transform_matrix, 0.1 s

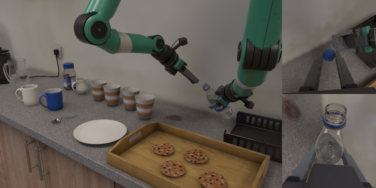R 348 91 113, 55 67 -51, 73 -9 67, 58. L 247 148 217, 77 -18 -61, -26 -96 -4, 30. Base. Camera -557 -403 472, 65 69 -32, 73 -68 0
right matrix: -0.403 0.733 0.548 0.348 0.739 -0.092 0.667 0.091 0.539 0.674 -0.505 0.113; gripper: 0.058
left matrix: 0.582 -0.265 0.769 0.247 -0.197 -0.963 -0.183 0.148 0.789 -0.045 -0.612 0.217; gripper: 0.030
base: 0.000 0.000 0.000

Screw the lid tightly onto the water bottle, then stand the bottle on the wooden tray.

right matrix: -0.405 0.731 0.550 0.349 0.740 -0.092 0.667 0.091 0.538 0.676 -0.503 0.114; gripper: 0.053
left matrix: 0.556 -0.347 0.755 0.239 -0.226 -0.937 -0.265 0.124 0.800 -0.023 -0.599 0.222; gripper: 0.025
